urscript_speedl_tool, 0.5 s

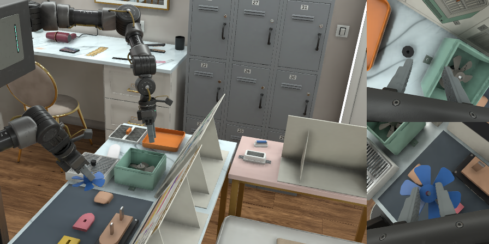R -271 767 1164, 41 85 33, 63 0 -77, 27. L -86 805 1505, 16 97 -20, -3 -20 -98, 52. Camera 917, 2 44 90, 100 -5 0

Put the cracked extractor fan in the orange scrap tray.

speedl(in_tool([0.000, 0.000, 0.000, 0.00, 0.00, 0.00]), a=5) # right
rq_move(255) # right
speedl(in_tool([-0.043, 0.180, 0.029, -0.22, 0.44, 1.42]), a=5) # left
rq_move(135) # left
